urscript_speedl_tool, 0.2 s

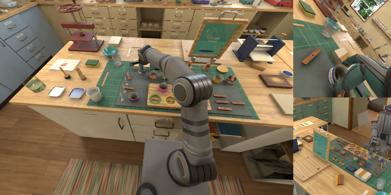R -32 489 584, 0 100 0, -15 0 99, 52, tips 13 8 104, 18 72 105, 3 73 105. Base. Head 6 54. Camera 572, 0 81 58, 100 0 0

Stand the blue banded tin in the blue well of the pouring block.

speedl(in_tool([-0.166, -0.111, -0.122, 0.01, -0.09, 0.13]), a=5)
rq_move(137)
set_thumb([0.000, 0.000, 0.000])
set_index([0.000, 0.000, 0.000])
set_middle([0.000, 0.000, 0.000])
set_base([0.000, 0.000, 0.00])
set_head([0.00, 0.00])
